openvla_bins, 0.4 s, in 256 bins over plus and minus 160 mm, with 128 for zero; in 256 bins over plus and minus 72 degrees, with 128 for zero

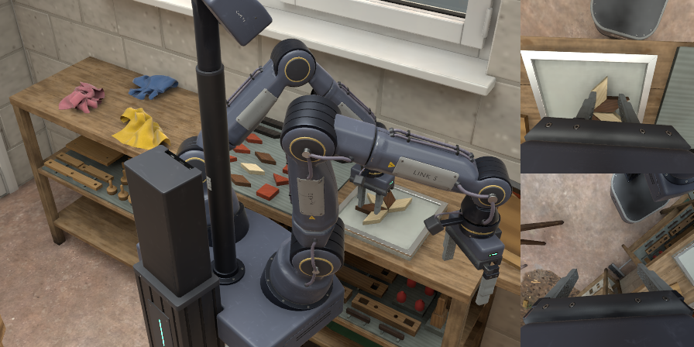R 389 194 1185, 2 80 60, -29 -57 77, 110. L 302 90 1726, 3 80 60, -78 -36 51, 40. Base. Camera 1174, -3 -80 -60

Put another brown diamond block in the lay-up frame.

128 128 128 128 128 128 255 56 99 154 129 152 146 106 128 128 128
